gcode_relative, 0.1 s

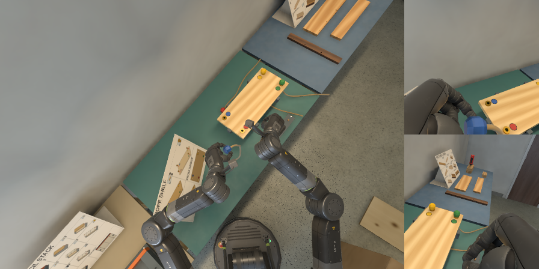R 691 -123 1261, 41 17 -90, 62 -77 13, 0, tips 14 41 124, 18 52 126, 7 44 68, -10 41 61, -21 40 55. L 581 56 1290, 37 -53 -76, -82 -57 0, 13, tips 15 -26 124, 15 -65 125, 7 -45 62, -10 -43 56, -22 -42 51. Base. Camera 358 63 2162, 33 9 -94, -9 -99 -13

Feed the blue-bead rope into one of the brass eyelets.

T1 G91 G1 X-1.5 Y1.3 Z0.8 A-0.1 B-0.1 C0.0 S0.0
T2 G91 G1 X-1.4 Y1.4 Z0.5 A0.0 B0.0 C0.0 S0.5
M100 (base) 6.9 -6.0 1.2
